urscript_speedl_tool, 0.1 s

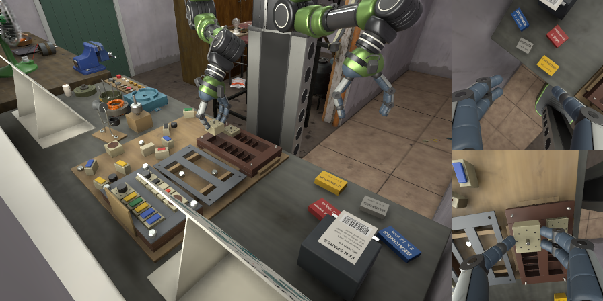R -52 451 782, 0 100 0, 72 0 69, 38, tips 0 -28 145, 12 27 146, -12 28 146. L 337 342 630, 12 95 -29, -96 19 20, 80, tips 0 49 146, 12 -48 147, -12 -48 147. Base. Camera 558, -2 59 81, 100 3 0

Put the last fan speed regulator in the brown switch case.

speedl(in_tool([-0.011, -0.006, 0.015, 0.00, 0.00, 0.00]), a=5) # right
rq_move(207) # right
set_thumb([0.000, 0.000, 0.000]) # right
set_index([0.000, 0.000, 0.000]) # right
set_middle([0.000, 0.000, 0.000]) # right
speedl(in_tool([0.000, 0.000, 0.000, 0.00, 0.00, 0.00]), a=5) # left
rq_move(94) # left
set_thumb([0.000, 0.000, 0.000]) # left
set_index([0.000, 0.000, 0.000]) # left
set_middle([0.000, 0.000, 0.000]) # left
set_base([0.000, 0.000, 0.00])
